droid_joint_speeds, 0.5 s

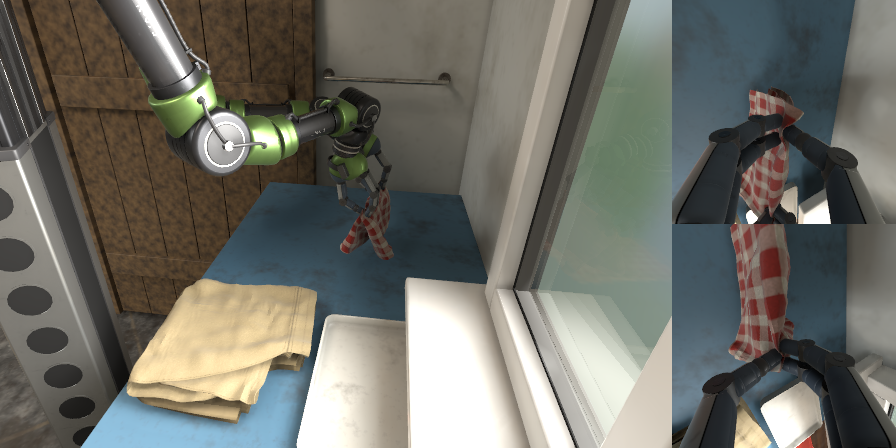R joints -24 16 80 13 -102 63, 547 -42 166, 34 -26 -90, 72 -54 43, 0, tips 0 -11 143, 12 4 144, -12 3 145. L joints -6 8 80 51 -37 121, 637 80 167, 35 -26 -90, 72 -54 43, 0, tips 0 6 145, 12 -9 146, -12 -9 146. Torso joints 776. Base. Camera 173 -811 597, 32 82 -48, 94 -35 2

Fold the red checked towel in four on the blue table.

[0.20, 0.06, -0.10, -0.04, 0.00, -0.22, 1.00, 0.000, 0.000, 0.000, 0.000, 0.000, 0.000, 0.000, 0.000, 0.000, -0.16, 0.19, -0.27, -0.07, 0.19, 0.09, 1.00, 0.000, 0.000, 0.000, 0.000, 0.000, 0.000, 0.000, 0.000, 0.000, 0.000, 0.000, 0.000, 0.000]
